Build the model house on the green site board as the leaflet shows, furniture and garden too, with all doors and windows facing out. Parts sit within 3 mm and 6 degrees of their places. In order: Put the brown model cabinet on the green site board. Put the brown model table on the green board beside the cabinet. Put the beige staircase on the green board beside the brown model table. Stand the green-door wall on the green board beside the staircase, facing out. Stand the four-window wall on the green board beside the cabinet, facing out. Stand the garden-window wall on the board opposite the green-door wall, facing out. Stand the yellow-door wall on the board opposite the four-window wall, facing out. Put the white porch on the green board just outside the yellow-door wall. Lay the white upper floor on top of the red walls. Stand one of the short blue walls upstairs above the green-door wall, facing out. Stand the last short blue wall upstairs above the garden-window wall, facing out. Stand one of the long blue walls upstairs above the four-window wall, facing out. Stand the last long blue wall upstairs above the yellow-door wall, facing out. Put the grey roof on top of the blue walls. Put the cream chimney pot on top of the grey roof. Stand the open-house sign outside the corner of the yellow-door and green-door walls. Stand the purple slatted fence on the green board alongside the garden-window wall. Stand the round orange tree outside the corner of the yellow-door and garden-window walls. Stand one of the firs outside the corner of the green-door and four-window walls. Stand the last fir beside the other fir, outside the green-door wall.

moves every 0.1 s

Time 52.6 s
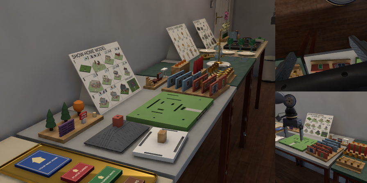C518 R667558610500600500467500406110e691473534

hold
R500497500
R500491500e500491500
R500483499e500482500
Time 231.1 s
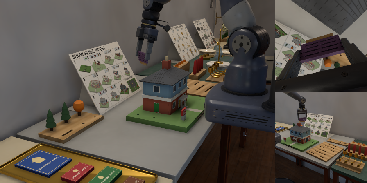C518 R507566580479597488546499411080e567460539

R540485538499484500500
R539486537499484500500
R539485538499483501500
R539486538499483501500
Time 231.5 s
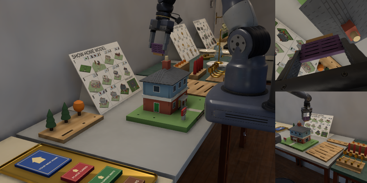C518 R522560594481596482564499423080e574460546

R539489538498484501500
R538497537498485501500
R536507534499486502500
R527523525499488502500
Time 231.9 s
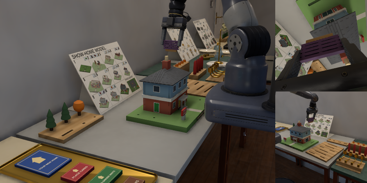C518 R540560612483595475582500442080e578464556

R516538514499490501500
R506551506500492501500
R501558500500494501500
R500562498
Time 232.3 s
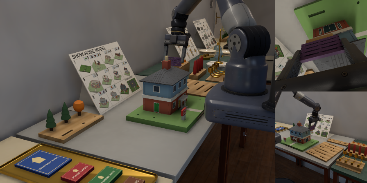C518 R543583614484595472588500452080e576473568

R500562498501499500500
R501559499501499500500
R501554499
R500539499
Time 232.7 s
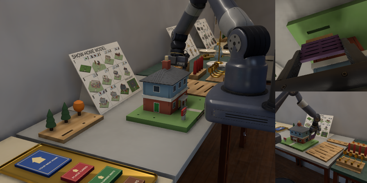C518 R543608614485595472588500453080e571486580

R500524499
R500511499
hold
hold
hold
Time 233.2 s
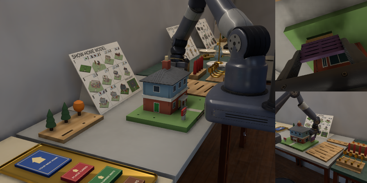C518 R543613614485595472588500452080e570490583

hold
hold
R500499499
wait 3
R500501499
R500503499
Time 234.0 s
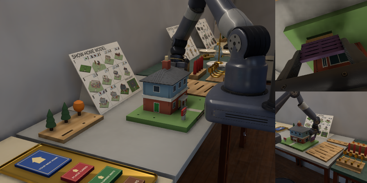C518 R542613614485595472588500452080e570490583

R500505499
R501505499
R501505499
R500505499
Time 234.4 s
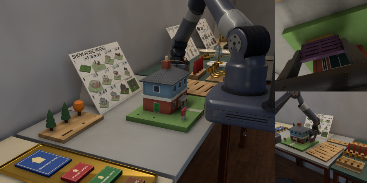C518 R542615614485595472588500452080e569491584

R500505499
R501505500
R501504500
R500502500
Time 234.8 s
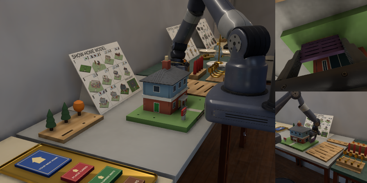C518 R542617614485595472588500452080e569493585

hold
hold
hold
R501500499500500500514
R501500499500500500511
